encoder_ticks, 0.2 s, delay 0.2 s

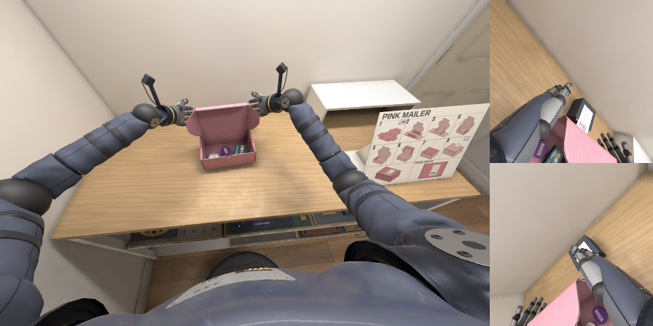R joints 41 24 -27 87 52 -57 98, 690 -96 1013, 28 93 -23, 74 -36 -57, 29, tips 55 104 74, 27 143 97, 4 153 102, -17 145 97, -40 123 85. L joints 66 37 -73 87 60 -34 125, 689 56 1012, 27 -93 -24, -74 -36 57, 29, tips 55 -104 74, 26 -143 97, 5 -153 102, -17 -145 97, -40 -123 85. Torso joints 712. Base. Head -10 55. Camera 120 -13 1413, 57 -10 -81, -18 -98 0
2515,2323,1742,3036,2639,1397,3160,29,55,104,74,27,143,97,4,153,102,-17,145,97,-40,123,85,2802,2474,1218,3034,2728,1662,3475,29,55,-104,74,26,-143,97,5,-153,102,-17,-145,97,-40,-123,85,712,0,0,2048,1933,2668

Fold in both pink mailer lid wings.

2516,2260,1694,3071,2418,1355,3323,29,55,104,74,27,143,98,4,153,102,-17,145,97,-40,122,85,2783,2390,1237,3053,2480,1522,3687,29,55,-104,75,26,-143,97,4,-153,102,-17,-145,98,-41,-123,85,711,0,0,2048,1933,2668
